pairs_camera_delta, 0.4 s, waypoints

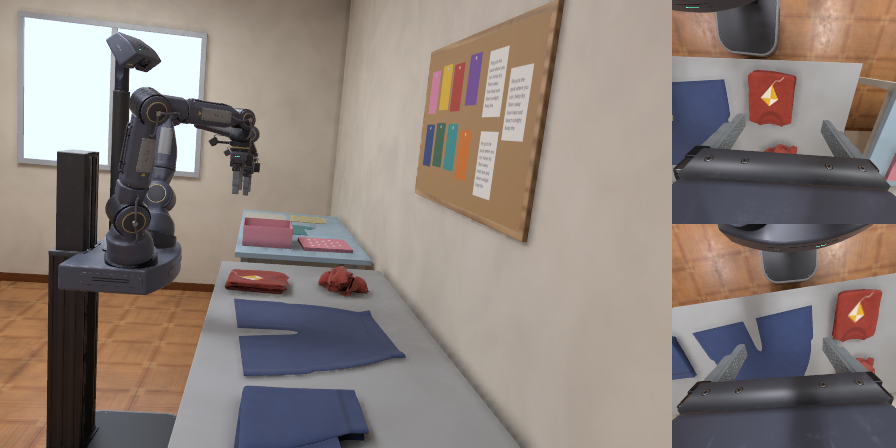R -324 -117 1841, -10 98 16, -7 -17 98, 110. L -355 -133 2236, -10 98 16, -7 -17 98, 110. Base. Camera 642, 10 -98 -16

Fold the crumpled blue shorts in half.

R: position x=+1 y=+0 z=+3 rotation rx=-0.1 ry=+0.0 rz=+0.0 | L: position x=+1 y=+1 z=+3 rotation rx=-0.1 ry=+0.0 rz=+0.0 | base forward=+37 left=+70 turn_left=-9.5
